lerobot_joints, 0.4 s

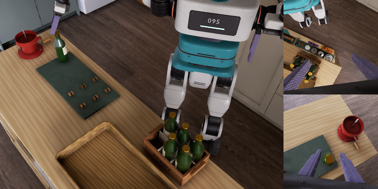R joints 85 134 -80 96 -99 75 32, 114 -778 228, 15 -40 -91, -93 -37 0, 58. L joints 155 34 -124 89 140 -102 44, 389 207 460, 0 0 -100, 0 100 0, 128. Torso joints 361. Base. Camera 1216 -39 1140, -64 -16 -75, -24 97 0
{"right_j1.pos": 85.0, "right_j2.pos": 133.9, "right_j3.pos": -79.5, "right_j4.pos": 95.8, "right_j5.pos": -99.0, "right_j6.pos": 75.0, "right_j7.pos": 31.6, "right_grip.pos": 45, "left_j1.pos": 155.2, "left_j2.pos": 34.0, "left_j3.pos": -123.5, "left_j4.pos": 89.1, "left_j5.pos": 140.0, "left_j6.pos": -101.6, "left_j7.pos": 44.3, "left_grip.pos": 100, "t1.pos": 361.1, "forward.pos": 0.0, "left.pos": 0.0, "turn_left.pos": 0.0}

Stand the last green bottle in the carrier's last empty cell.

{"right_j1.pos": 86.2, "right_j2.pos": 134.1, "right_j3.pos": -85.5, "right_j4.pos": 96.7, "right_j5.pos": -100.8, "right_j6.pos": 70.1, "right_j7.pos": 33.1, "right_grip.pos": 45, "left_j1.pos": 155.2, "left_j2.pos": 34.0, "left_j3.pos": -123.5, "left_j4.pos": 89.1, "left_j5.pos": 140.0, "left_j6.pos": -101.6, "left_j7.pos": 44.3, "left_grip.pos": 100, "t1.pos": 361.1, "forward.pos": 0.0, "left.pos": 0.0, "turn_left.pos": 0.0}
